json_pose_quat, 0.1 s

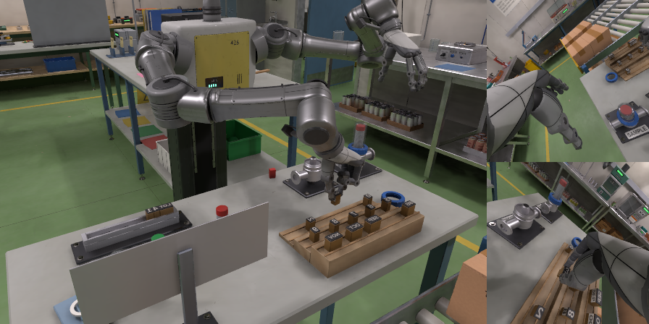R 739 -61 88, 0 0 -100, -3 100 0, 4, tips 16 35 134, 17 64 135, 7 47 73, -11 43 64. L 599 313 272, 0 0 -100, -100 0 0, 104, tips 9 10 133, 25 -112 135, 7 -113 135, -11 -113 131. Base. Camera 1262 -680 548, -75 50 -44, 56 83 -1
{"right": {"position": [0.739, -0.061, 0.088], "rotation": [0.002, -0.016, 1.000, -0.001], "gripper": 0.004, "thumb": [0.016, 0.035, 0.134], "index": [0.017, 0.064, 0.135], "middle": [0.007, 0.047, 0.073], "ring": [-0.011, 0.043, 0.064]}, "left": {"position": [0.599, 0.313, 0.272], "rotation": [0.002, 0.707, -0.707, 0.000], "gripper": 0.104, "thumb": [0.009, 0.010, 0.133], "index": [0.025, -0.112, 0.135], "middle": [0.007, -0.113, 0.135], "ring": [-0.011, -0.113, 0.131]}, "base": [0.000, 0.000, 0.000]}

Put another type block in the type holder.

{"right": {"position": [0.729, -0.079, 0.126], "rotation": [0.000, 0.049, 0.999, -0.001], "gripper": 0.000, "thumb": [0.017, 0.050, 0.130], "index": [0.019, 0.050, 0.130], "middle": [0.007, 0.047, 0.070], "ring": [-0.011, 0.045, 0.061]}, "left": {"position": [0.598, 0.312, 0.272], "rotation": [0.001, 0.707, -0.707, 0.000]}}
